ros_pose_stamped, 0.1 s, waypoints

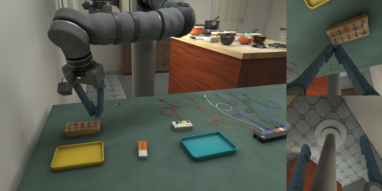R 290 178 211, 0 0 -100, 78 -62 0, 124. L 411 593 61, -18 -23 -96, 73 -69 3, 4. Camera 486 1138 336, -36 -85 -39, -92 39 1
right_pose: {position: {x: 0.2902, y: 0.1778, z: 0.2105}, orientation: {x: -0.901, y: -0.433, z: 0.000, w: 0.001}}
right_gripper: {position: 0.1240}
left_pose: {position: {x: 0.4114, y: 0.5927, z: 0.0605}, orientation: {x: 0.909, y: 0.390, z: -0.129, w: 0.073}}
left_gripper: {position: 0.0035}

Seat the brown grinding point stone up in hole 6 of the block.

right_pose: {position: {x: 0.2903, y: 0.1779, z: 0.2105}, orientation: {x: -0.901, y: -0.433, z: 0.000, w: 0.001}}
left_pose: {position: {x: 0.4106, y: 0.5908, z: 0.0525}, orientation: {x: 0.906, y: 0.393, z: -0.136, w: 0.077}}
left_gripper: {position: 0.0011}
